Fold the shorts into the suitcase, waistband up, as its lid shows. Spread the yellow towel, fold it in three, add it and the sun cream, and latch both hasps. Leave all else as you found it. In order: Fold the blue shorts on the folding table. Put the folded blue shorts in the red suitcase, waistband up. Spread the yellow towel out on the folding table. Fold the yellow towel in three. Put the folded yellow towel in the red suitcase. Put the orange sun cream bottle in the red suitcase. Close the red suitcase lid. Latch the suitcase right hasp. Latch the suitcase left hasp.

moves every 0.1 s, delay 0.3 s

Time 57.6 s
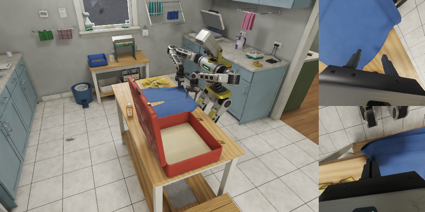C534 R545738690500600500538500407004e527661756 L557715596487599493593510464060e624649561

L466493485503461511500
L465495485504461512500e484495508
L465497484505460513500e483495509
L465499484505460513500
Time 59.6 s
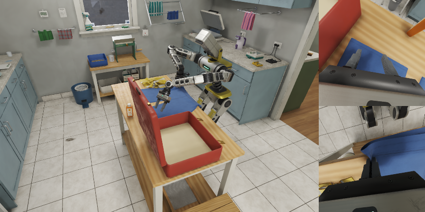C534 R545738690500600500538500407004e527661756 L490722566458579456429502571060e583660583

hold
hold
R500500499 B500500499
L499500501 B500500497
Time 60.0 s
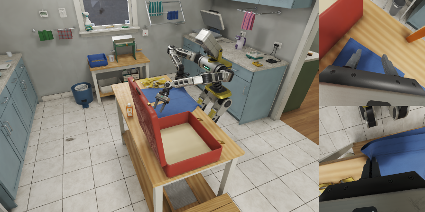C534 R545738690500600500538500407004e527661756 L490722566458579455427500569060e582661583

R500500499 L499500502 B500500496
R500500499500499500500 L498500503 B500500496
R500500498 L498500502500501500500 B500500494
R500500497500499500500 L498501502 B500500493
R500500496500499500500 L498500503 B500500492
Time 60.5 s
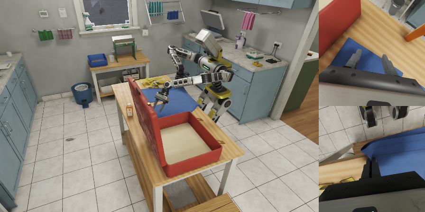C534 R545738690500600500537500407004e527661756 L488722568457579456428500569060e581661584

R500500496500498500500 L498500503 B500500490
R500500496 L498500503500501500500 B500500488
R500500495500498500500 L498500504 B500500488
R500499494501498500500 L498500503 B500500487
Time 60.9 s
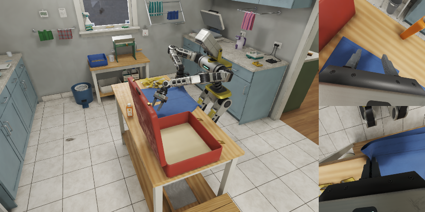C534 R545738690500600500537500407004e528661757 L484722573456579457430500572060e578661586

R500499493501497500500 L498500502 B500500486
R499500492500497500500 L498500503500501500500 B500500484
R499500492499497500500 L498500503 B500500483
R499500491500497500500 L498500503 B500500482
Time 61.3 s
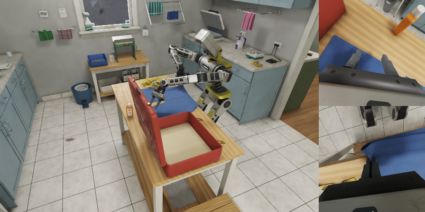C534 R545738691500600501536501407004e530660758 L479722580454579460434500575060e573662589

R499500490500497500500 L499500502 B500500482
R500500490500497500500 L499500502 B500500481
R500500490500496500500 L499500502500501500500 B500500480
R499500489500496500500 L499500503 B500500479
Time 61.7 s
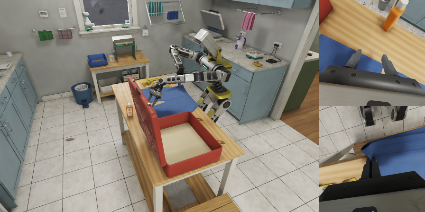C534 R545738692500600500535500406004e533660759 L472722590451579463439500579060e567662593

R499500489500496500500 L499500502 B500500479
R499500488500496500500 L499500502 B500500478
R499500488500496500500 L499500502 B500500477
R499500488500496500500 L499500502 B500500477
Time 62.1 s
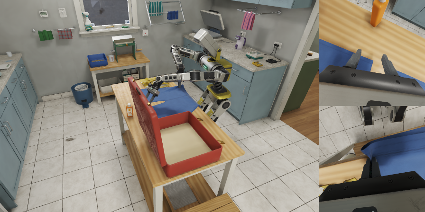C534 R545738692500600500535500406004e536661760 L466722601449579466445500583060e561662598

R499500487500496500500 B500500477
R499500486500495500500 L499500501 B500500476
R499500486500495500500e496497485 B500500476
R499500487500495500500 L500500501500501500500 B500500476
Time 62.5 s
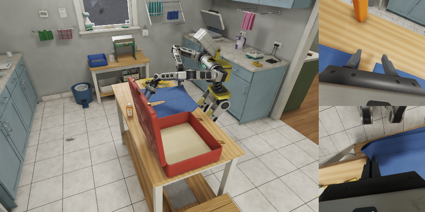C534 R545738692500600500534500406004e539661761 L460722614446579470451500587060e555662604

R499499487500495500500 B500500476
R499500486500496500500 L500499500 B500500475
R499500486500496500500 B500500475
R499500486500495500500 B500500476
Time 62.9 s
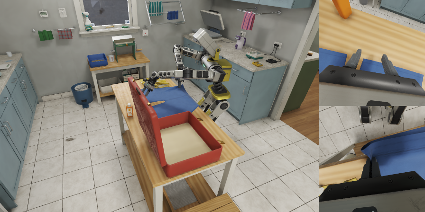C534 R545738693500600500535500406004e543660761 L456722627444579474458500591060e549662609

R499500486500495500500 B500500477
R499500486500495500500 B500500477
R500500486500495500500 B500500476
R499500486500495500500 L500500499 B500500477
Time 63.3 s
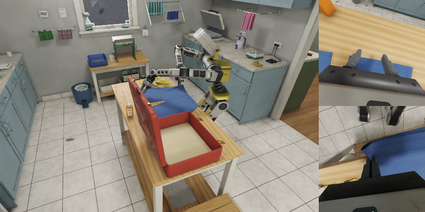C534 R545738693500600500534500406004e546661761 L452722638443579478465500593060e545662614

R499500487500496500500 B500500478
R499500487500496501500 L500500498 B500500478
R499500487500495501500 B500500478
R499500487500495500500 L500500499500499500500 B500500480
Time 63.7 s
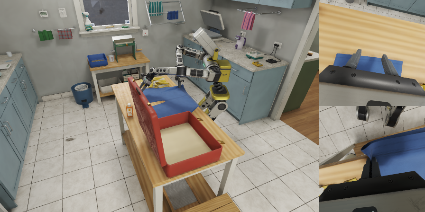C534 R545738692500600500535500406004e549662761 L449722651441579482471500596060e540662620

R499500487500496500500 L501500498 B500500481
R499500488500496500500 L501500497 B500500481
R499500489500496500500 B500500482
R499500489500497500500 L500500498 B500500483
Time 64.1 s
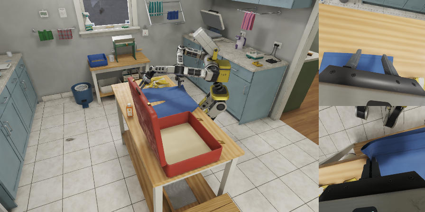C534 R545738692500600501535501406004e554663760 L447722663440579486477500597060e535662627

R499500489500497500500 L500501497 B500500484
R500499490500496500500 L500500497500499500500 B500500485
R500499490500497500500 L500500497 B500500486
R499500491500497500500 L500500497 B500500487
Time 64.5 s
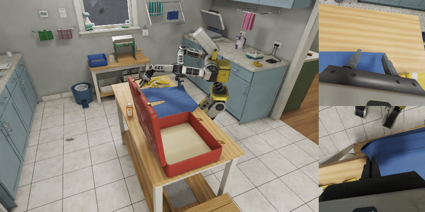C534 R545738692500600501535501406004e556663760 L446722672440579489483500598060e532662631

R499500492500497500500 L500500497 B500500488
R499500493500498500500 L501500497 B500500489
R500500493500498500500 L501500497500499500500 B500500491
R500500493500497500500 L500500496 B500500492
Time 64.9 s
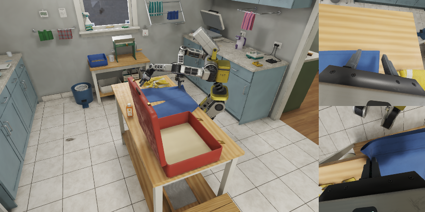C534 R545738691500600501536501407004e558664759 L446722678439579491486500599060e530662635

R500500494 L500500496 B500500494
R500500495500499500500 L500500496 B500500495
R500500496500499500500 L500500496500499500500 B500500496
R500500497500499500500 L500500496 B500500497
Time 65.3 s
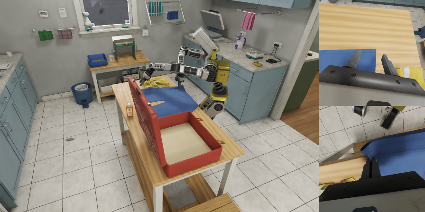C534 R545738690500600501537501407004e559664758 L446722681439579492487500599060e529661636

R500500498499499500500 L500500497
R500500498 L500500496
R499500499500499500500 L500500497500499500500
R499500499 L500500497
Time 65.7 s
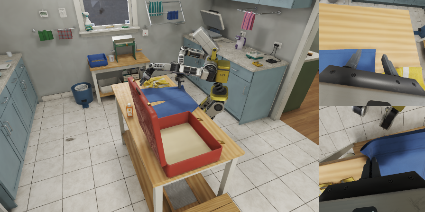C534 R545738690500600500538500407004e560664758 L446722681439579492487500599060e529661635

L500500499
hold
hold
L500500500
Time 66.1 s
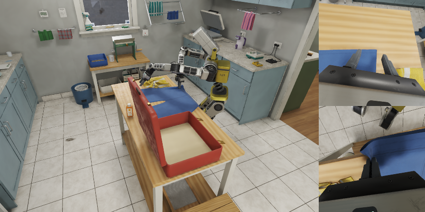C534 R545738689500600500538500408004e560665757 L446722680439579492486500599060e529661635

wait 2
L500506501
L501516503500501500500
L501523505
L501525505
L500522503
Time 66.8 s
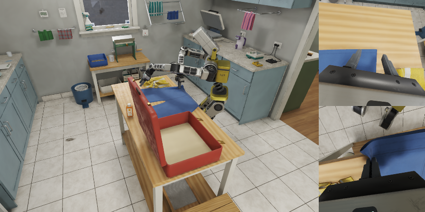C534 R545738689500600500538500408004e560665757 L446725681439579492487500599060e528663635

L500519502
L501515501
L500511501
L500507500
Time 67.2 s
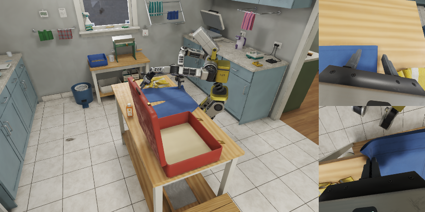C534 R545738689500600500538500408004e560665757 L446735682439579492487500599060e528668638

L500505500500500500492
L500503499
L500502498500500500488
L501502497
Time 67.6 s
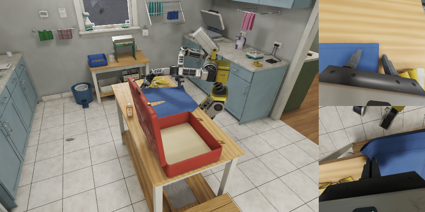C534 R545738689500600500538500408004e560665757 L446738682439579492487500599060e528670638

L501502497500500500492
L500502497
L500502497500500500490
L500502496
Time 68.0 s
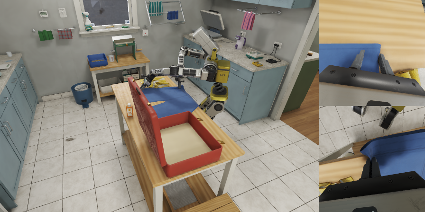C534 R545738689500600500538500408004e560665757 L447739681439579492487500599035e528670638

L500502496500500499492
L500502496
L500502497500500500492
L500502496
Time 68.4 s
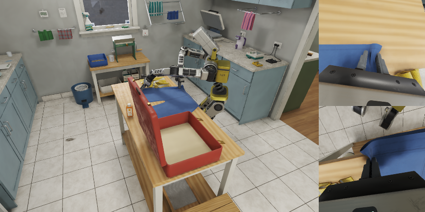C534 R545738689500600500538500408004e560665757 L447739680438578492487500599017e528670637

L501502496500500500494
L500502496500500499495
L500502496
hold
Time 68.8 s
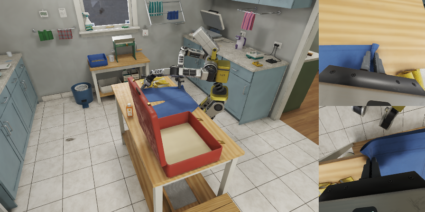C534 R545738689500600500538500408004e560665757 L447739679438578492488500599004e528669636

hold
hold
R500497499499500500500 L501495497499500501500
R500494498498500499500 L502489496
R500492497498500499500 L503484495500501502500
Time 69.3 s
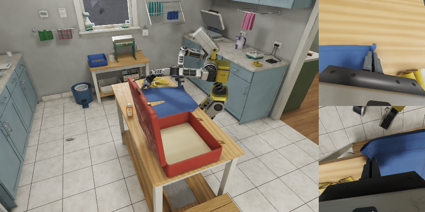C534 R545738689500600500538500408004e560665757 L447739679439579493488500599004e528669635

R501491496498501499500 L503482494500501503500
R502489495498501499500 L503481491500501503500e503490482
R502488494497500499500 L504479489500501503500e503491480
R503487493497500499500 L505477487499501503500
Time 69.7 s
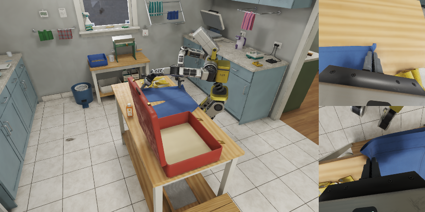C534 R545735688501600498538497408004e560664758 L448734677437577493489500599004e528665630

R503487492497500499500 L506476487499502503500
R504486491497500498500 L506475485500502503500
R504486491497500498500 L506475483500501503500
R504486490497500499500 L507474482500501504500
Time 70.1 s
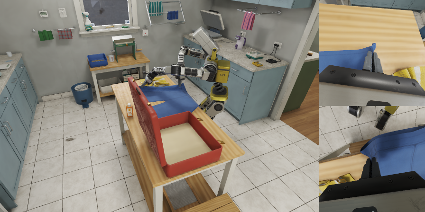C534 R546730685502600494538493408004e560662758 L450724672433574493490500600004e530659621

R504485490497500499500 L507474482500502504500
R505485489496500498500 L507474481499502503500
R505485489496500498500 L507474481499501503500
R504485490497500499500 L508474481500501504500
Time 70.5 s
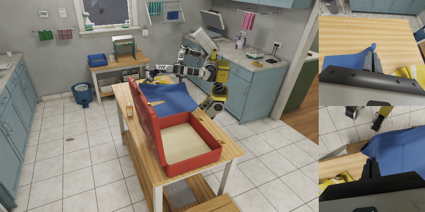C534 R548723681504599489537488408004e560660757 L453713664429570495493500600004e535654610

R504486489497500499500 L508474481500502504500e515491477
R505487489497500499500 L507475481500502503500e515491480
R505486490497500499500 L507477482500501503500
R504487490497500499500 L507478483500501503500
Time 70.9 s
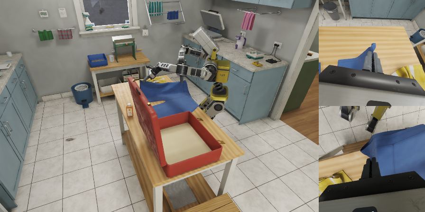C534 R550717677507599484537483409004e560659756 L457701656425566497495500600004e541650600

R503488490497500498500 L507479483500501503500
R504489491497500498500 L506480484500501503500
R503490493497500499500 L505482486499501503500
R503491494 L505484488499501502500
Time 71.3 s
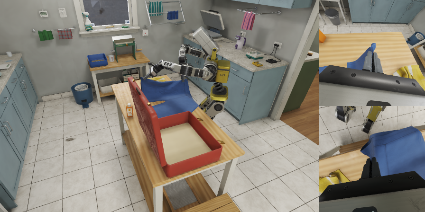C534 R552711672508598480537478410004e560658754 L460690648422562498498500600004e547649591

R503493494498500499500 L504487490500501502500
R502496496 L502492494
hold
hold
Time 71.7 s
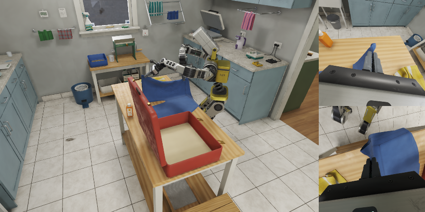C534 R553707669509597477536475410004e560657753 L462684643420560499499500600004e551649587

hold
hold
hold
hold
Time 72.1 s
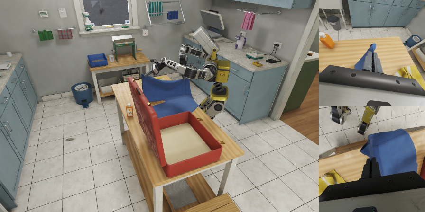C534 R553706668510596476536474411004e560657752 L462682641419559500500500600004e552649585

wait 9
L500500501
R500499501 L500500502 B500500501
B500500503
R500500501 L499499502 B500500504
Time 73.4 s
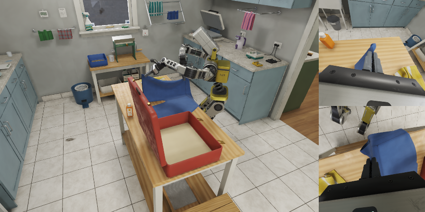C534 R553706668510597476536474411004e560657752 L462682641419559500500500600004e552649585

R500500501 L499500503500501500500 B500500505
R499500502500501500500 L499500505 B500500507
R499500503 L498500505500501500500 B500500508
R499500503500501500500 L498500507500501500500 B500500509
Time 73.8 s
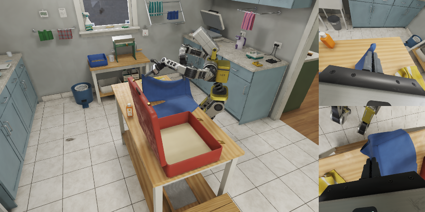C534 R553706668510597476537474411004e560657752 L463682641419559499499500600004e553649585

R499500504500502500500 L498500509500502500500 B500500510
R499500505500502500500 L497499511500502500500 B500500512
R499500505500502500500 L497499512500502501500e496494508 B500500513
R499500506500502500500 L496500513500503501500 B500500514
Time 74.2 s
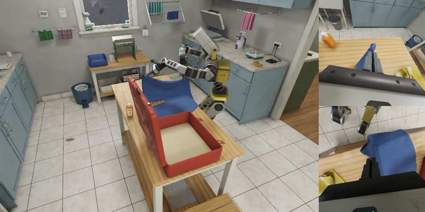C534 R553706667511597476538474411004e558657751 L463682639419559498498500600004e554649585

R499499507499503500500 L496499515500503500500 B500500514
R499500507499503500500 L496500516500503500500 B500500516
R498500508500503500500 L496500517500503500500 B500500517
R498500508500503500500 L495500517500503500500 B500500518
